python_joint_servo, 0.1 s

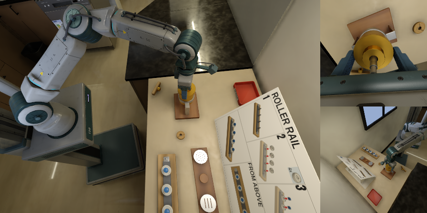R joints -28 62 -69 74 57 80 171, 671 -66 169, -1 0 -100, -50 -87 1, 77. Torso joints 547. Camera 539 -401 706, 0 47 -88, 95 -26 -14
arm.servo_j([-0.481, 1.087, -1.212, 1.295, 0.993, 1.401, 2.993])
arm.gripper.move(0.077)
torso.move(0.547)

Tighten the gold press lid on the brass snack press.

arm.servo_j([-0.480, 1.093, -1.212, 1.290, 0.993, 1.403, 3.017])
arm.gripper.move(0.067)
